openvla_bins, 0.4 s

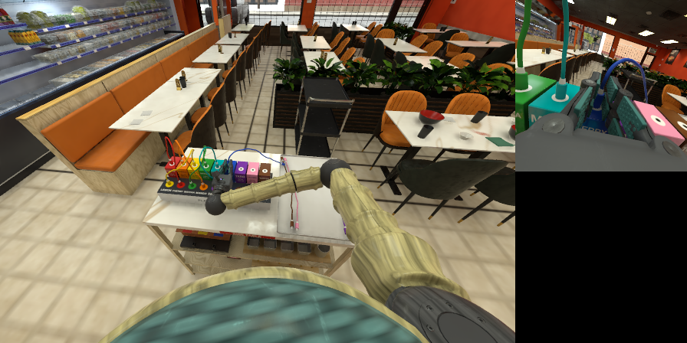R -146 -32 894, 11 -73 68, 99 8 -7, 14. Base. Head -11 46. Camera 1688, 0 -70 -72

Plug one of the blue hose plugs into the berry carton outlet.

128 123 122 128 128 128 1 128 128 128 128 128
